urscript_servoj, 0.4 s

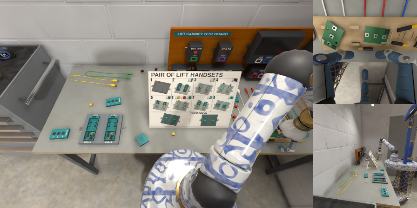R joints 31 45 -42 102 38 49 29, 282 -416 53, 0 1 -100, -50 -87 0, 56, tips 0 -36 137, 31 18 137, -31 18 138. Torso joints 513. Base. Camera 12 151 727, 58 0 -82, 0 -100 0
servoj([0.5421, 0.7797, -0.7354, 1.7730, 0.6682, 0.8634, 0.5053])
rq_move(155)
set_thumb([0.000, -0.036, 0.137])
set_index([0.031, 0.018, 0.137])
set_middle([-0.031, 0.018, 0.138])
set_torso([0.513])
set_base([0.000, 0.000, 0.0000])

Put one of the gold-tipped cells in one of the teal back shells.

servoj([0.5667, 0.8174, -0.7096, 1.7870, 0.7080, 0.8185, 0.5029])
